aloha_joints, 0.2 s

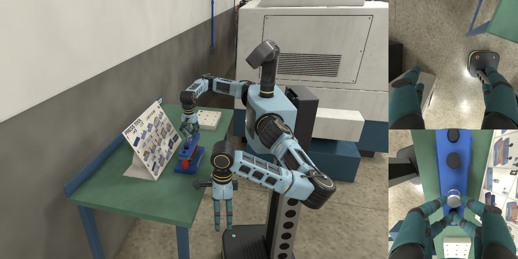R joints 91 44 -86 116 -88 99 -92, 403 -148 1028, -2 -10 -100, 96 -27 0, 20, tips 18 -17 131, 19 19 131, -19 6 127, -19 -6 127. L joints 122 110 -100 119 -89 113 -79, 299 481 1080, 0 0 -100, 0 -100 0, 112, tips 19 66 131, 19 -66 131, -19 -66 131, -19 66 131. Torso joints 733. Base. Camera 379 1137 1738, 0 -88 -47, -100 1 -3
[2.134, 1.913, -1.745, 2.078, -1.557, 1.974, -1.387, 1.00, 0.019, 0.066, 0.131, 0.019, -0.066, 0.131, -0.019, -0.066, 0.131, -0.019, 0.066, 0.131, 1.586, 0.774, -1.502, 2.032, -1.535, 1.735, -1.614, 0.17, 0.018, -0.017, 0.131, 0.019, 0.019, 0.131, -0.019, 0.006, 0.127, -0.019, -0.006, 0.127, 0.733, 0.000, 0.000, 0.000]

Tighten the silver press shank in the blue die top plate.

[2.134, 1.914, -1.744, 2.079, -1.557, 1.974, -1.386, 1.00, 0.019, 0.066, 0.131, 0.019, -0.066, 0.131, -0.019, -0.066, 0.131, -0.019, 0.066, 0.131, 1.575, 0.781, -1.489, 2.028, -1.482, 1.721, -0.965, 0.04, 0.018, -0.003, 0.126, 0.019, 0.000, 0.123, -0.019, -0.001, 0.124, -0.019, 0.001, 0.124, 0.733, 0.000, 0.000, 0.000]
